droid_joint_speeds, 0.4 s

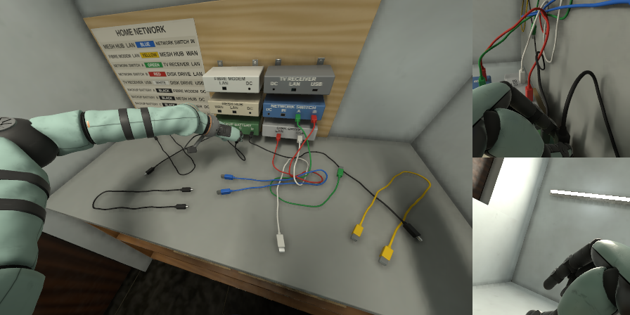R joints 106 28 4 97 -116 35 134, 472 -48 663, 60 71 36, -62 13 77, 16, tips 13 20 104, 13 60 105, 6 36 62. L joints 104 75 -90 100 113 -26 -57, 660 175 69, 66 0 -75, -1 100 -1, 1, tips 13 -29 104, 13 -50 107, 5 -37 54. Torso joints 114. Base. Head 17 27. Camera 246 27 414, 67 25 -70, 27 -96 -9

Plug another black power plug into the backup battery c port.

[0.00, 0.00, 0.00, 0.00, 0.00, 0.00, 0.00, 0.81, 0.000, 0.000, 0.000, 0.000, 0.000, 0.000, 0.000, 0.000, 0.000, -0.07, -0.03, 0.10, -0.08, 0.17, -0.08, -0.20, 1.00, 0.000, 0.000, 0.000, 0.000, 0.000, 0.000, 0.000, 0.000, 0.002, 0.000, 0.000, 0.000, 0.000, 0.00, 0.00]
